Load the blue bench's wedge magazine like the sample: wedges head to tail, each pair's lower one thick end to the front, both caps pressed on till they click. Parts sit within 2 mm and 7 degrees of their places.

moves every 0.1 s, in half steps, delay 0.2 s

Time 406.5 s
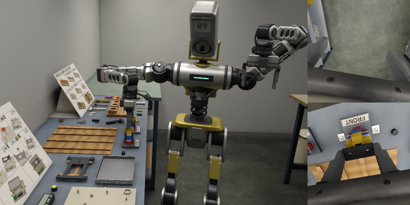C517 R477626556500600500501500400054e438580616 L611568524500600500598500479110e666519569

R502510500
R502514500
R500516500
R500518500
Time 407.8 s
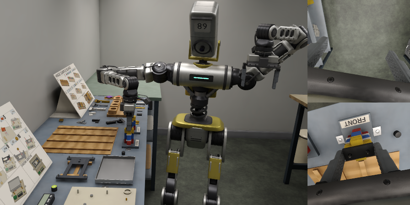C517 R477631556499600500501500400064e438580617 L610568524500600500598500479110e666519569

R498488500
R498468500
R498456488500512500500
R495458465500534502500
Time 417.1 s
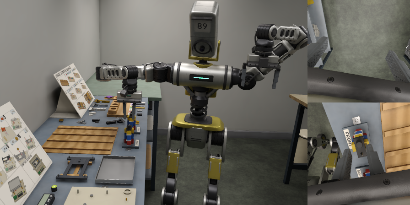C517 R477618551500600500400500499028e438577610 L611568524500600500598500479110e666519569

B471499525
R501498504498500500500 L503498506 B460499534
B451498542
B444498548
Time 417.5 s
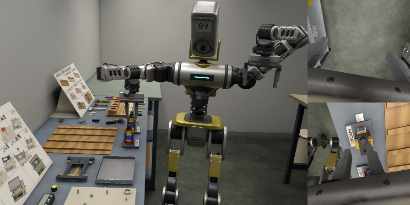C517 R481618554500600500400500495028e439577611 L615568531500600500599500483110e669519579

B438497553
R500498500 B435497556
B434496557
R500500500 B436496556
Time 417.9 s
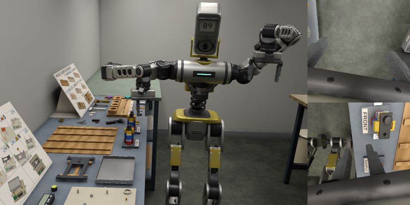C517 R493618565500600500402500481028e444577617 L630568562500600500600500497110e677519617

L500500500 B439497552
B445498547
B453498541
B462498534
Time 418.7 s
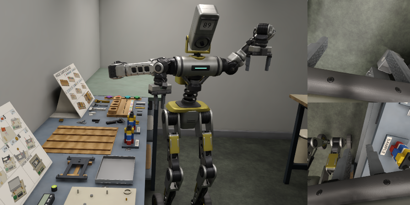C517 R513617592500600499411500455028e452577628 L645568626500600500597500524110e676519691

L499502496 B501500471
B500500456
R498498502500502500500 L498498500 B500500444
R498500502 B500500435
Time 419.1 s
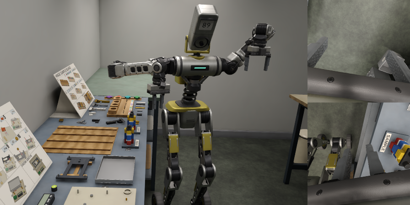C517 R509618594500600500409500458028e449577633 L643568624500600500598500521110e675519688

L498500500 B499500431
B499500431
B500500436
B500500446
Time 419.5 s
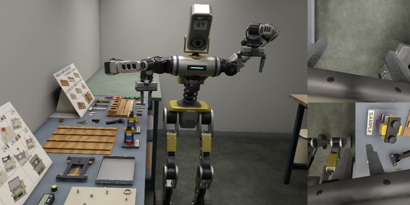C517 R492618607500600500403500476028e441577656 L629568611500600500600500503110e672519668

B500500459
B500500474
L502500500 B500500489
R503500496
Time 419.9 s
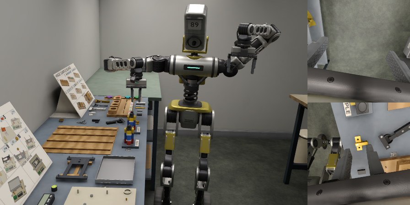C517 R479618621500600500400500493028e437577678 L614568602500600500599500486110e667519651

L502500500
hold
hold
R497500504
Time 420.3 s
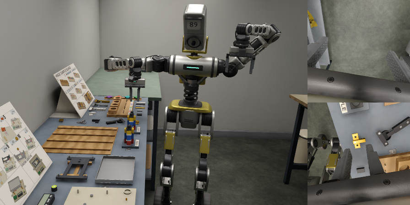C517 R478618622500600500400500495028e436577680 L613568601500600500599500484110e667519649

R490500517500502500500
R475502535500506500500
R460504559502516500500
R447504578502530500500
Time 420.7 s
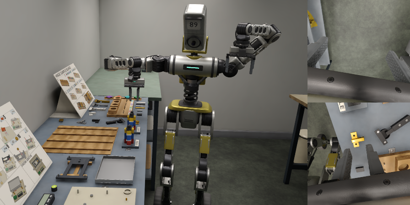C517 R477618625500600500400500496028e436576682 L613568601500600500599500484110e667519649

R440504587502550498500
R440506589504566499500
R440506591506576499500
R440506591506580497500e554466612
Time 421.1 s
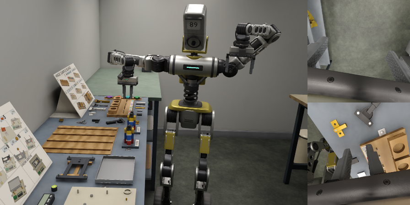C517 R465619641501600501403500524028e438569704 L613568601500600500599500484110e667519649

R440506591504582497500e561474601
R440504589504584497500e565476591
R440504589504584497500e566476577
R440506589503582494500e564482563
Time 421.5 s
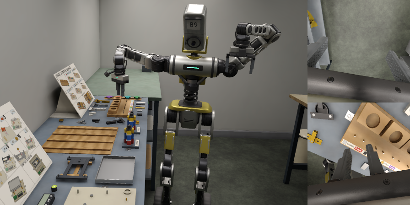C517 R453620661505600503434501575028e449561729 L613568601500600500599500484110e667519649

R440506589503582494500e561484555
R440504587501582494500e555488544
R440506587501582494500e548492535
R438506587501582494500e541496528
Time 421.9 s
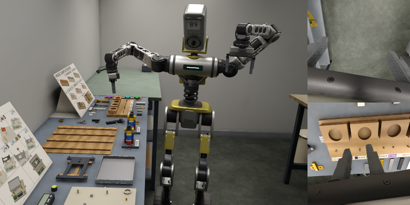C517 R440621680511599500490501600028e464557743 L613568601500600500599500484110e667519649

R438506587499582496500e534498521
R441504583499578496500e528500518
R451504566498562498500e516518514
R463502548498546498500e508578519
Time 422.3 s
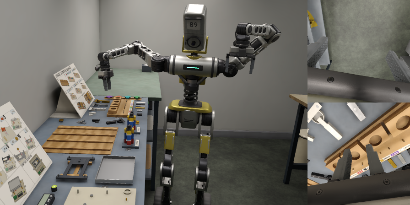C517 R427622699513599492550501587028e473556750 L613568601500600500599500484110e667519649

R471502538500538498500e504624519
R471502538500536498500e499620504
R461504549498548498500e497592494
R449506568496568497500e499554494
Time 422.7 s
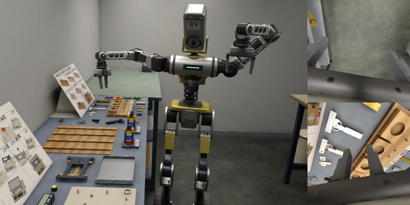C517 R419623710511598486577501564028e476571753 L613568601500600500599500484110e667519649

R439506583496580497500
R434504588496582499500
R432506588496580501500
R432510588496580501500
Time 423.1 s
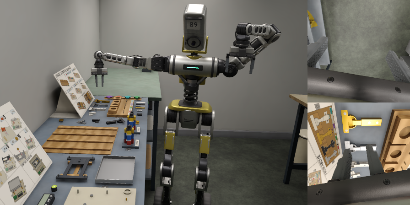C517 R408624725504598479598500518028e475584753 L613568601500600500599500484110e667519649

R434522584496574501500e476504485
R437538580497562504500e469514478
R447558568499544504500
R459574551500526502500
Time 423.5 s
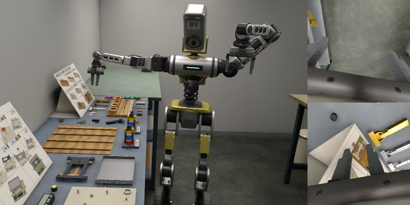C517 R394628744491597476592499462028e471583750 L613568601500600500599500484110e667519649

R473570533502510502500
R484552516
R493530505502500502500
R498512502
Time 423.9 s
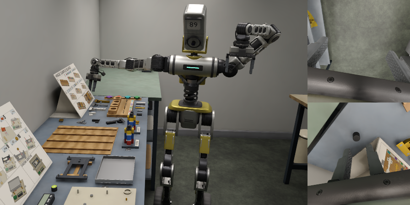C517 R387642754487597477585499447028e464587744 L613568601500600500599500484110e667519649

hold
hold
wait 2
R502516500
R504532501
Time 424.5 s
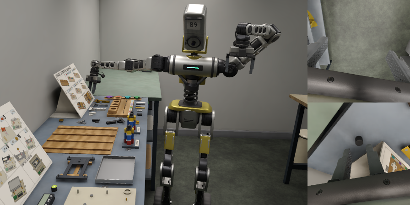C517 R387645754486597478584500446028e463588743 L613568601500600500599500484110e667519649

R504536501
R502530500
R502518500
R500506500
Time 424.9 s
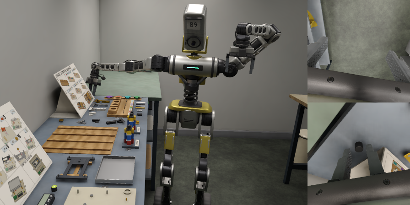C517 R387650754486596478584500446028e463591742 L613568601500600500599500484110e667519649

hold
R500500500500500500472
R500500500
hold
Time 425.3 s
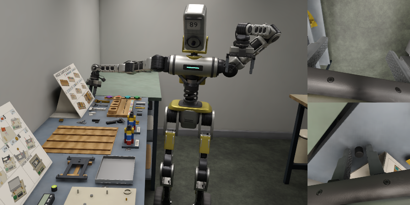C517 R388652754486597478584500446028e463592742 L613568601500600500599500484110e667519649

hold
R500496500
R500480500
R500458500
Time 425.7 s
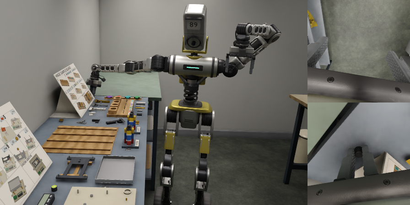C517 R388652754486597478584500446015e463592742 L613568601500600500599500484110e667519649

R500430498500498500500
R503410494
R509402481500496500500
R517404464500494500500e523470523
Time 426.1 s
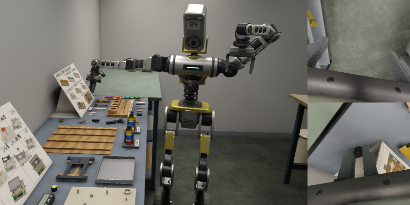C517 R388641754486597478585500447015e464588744 L613568601500600500599500484110e667519649

R528422443500490500500
R536444424500486500500
R542468411498484498500
R545486403498482498500
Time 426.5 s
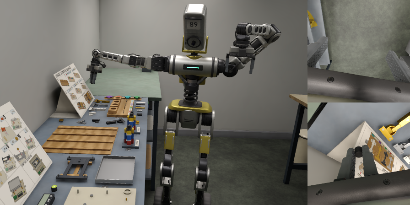C517 R392623745487597478588501452015e469581749 L613568601500600500599500484110e667519649

R546498399498480500500e519520509
R546502399498480500500e510530501
R546502399498480498500e503528496
R547502401498480498500e499518496
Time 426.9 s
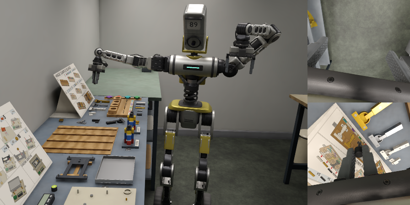C517 R401619724490597477593501464015e475582753 L613568601500600500599500484110e667519649

R546502399498478500500e491512493
R546502399498478500500e485510490
R546500399498480500500e478506485
R545500401500480500500e470502480
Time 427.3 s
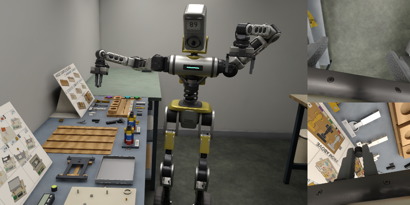C517 R411619703494597475598501479015e475586752 L613568601500600500599500484110e667519649

R547500403500480500500e467500477
R547500403498480498500e461498473
R547500401498480498500e456498466
R545500401500480500500e451494459
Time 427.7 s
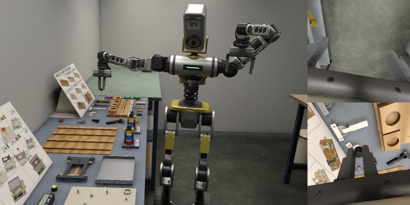C517 R421619682498597475600501493015e469587748 L613568601500600500599500484110e667519649

R545500403500480500500e449486457
R545500403498480500500e447486447
R545498401498480500500e445486440
R545498401500482500500e444480432
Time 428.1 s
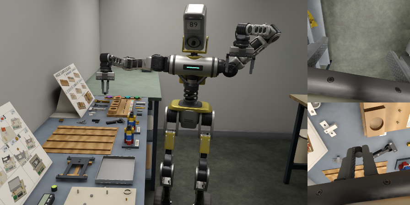C517 R431620660502597475600500508015e459585740 L613568601500600500599500484110e667519649

R547500403500482500500e447478424
R547500403498480500500e452476417
R545500403498480500500e457476412
R545500403500480500500e462476406
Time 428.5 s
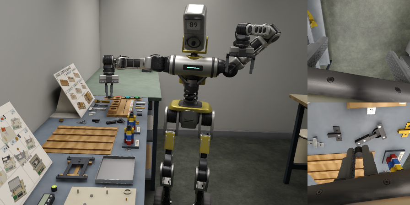C517 R441619639505597475597500522015e447581725 L613568601500600500599500484110e667519649

R545498403500480500500
R547498403498480500500
R547500403498480500500
R545500403500482500500
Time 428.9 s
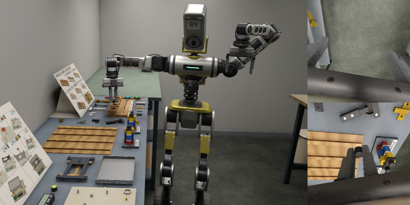C517 R450619618509597477593500537015e438576705 L613568601500600500599500484110e667519649

R545500403500482500500
R545498403498480500500
R545498403498482500500
R545500403498486500500e528480399
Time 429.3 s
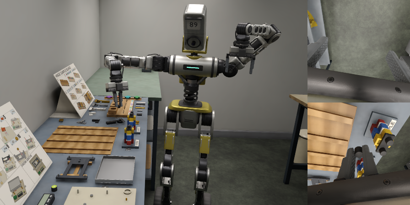C517 R460619597513597478587500550015e436570682 L613568601500600500599500484110e667519649

R545500403500490500500
R545498405498492502500
R544508409498494502500
R537516418
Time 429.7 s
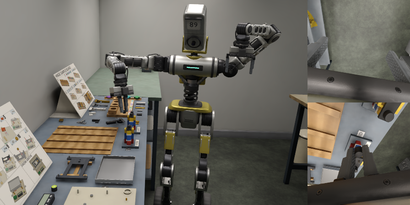C517 R470619576515597480581499558015e442567660 L613568601500600500599500484110e667519649

R523524445
R512528471
R503518490
R500506498
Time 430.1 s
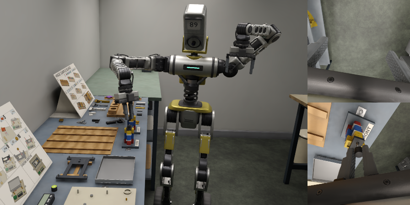C517 R477623561515597479580500560015e451567643 L613568601500600500599500484110e667519649

hold
hold
R500506500
R500514500
R500516500
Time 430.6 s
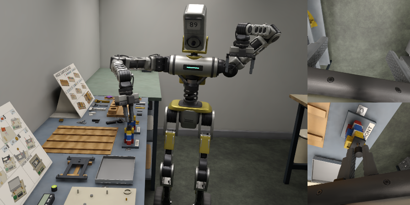C517 R477625560515597479580501560015e452568642 L613568601500600500599500484110e667519649

R500514500
R500512500
R500512500
R500510500
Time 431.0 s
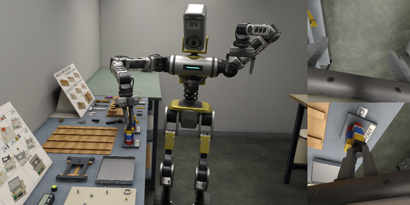C517 R477628560515597479580501560015e452569642 L613568601500600500599500484110e667519649

R500514500
R500518500
R500524500
R500528500
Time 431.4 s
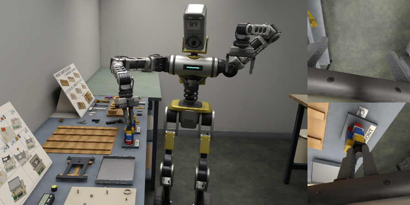C517 R477628560515596478580501560015e452570642 L613567602500600500599500484110e667519649

R500530500
R500530500
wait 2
R500514500
R500502500
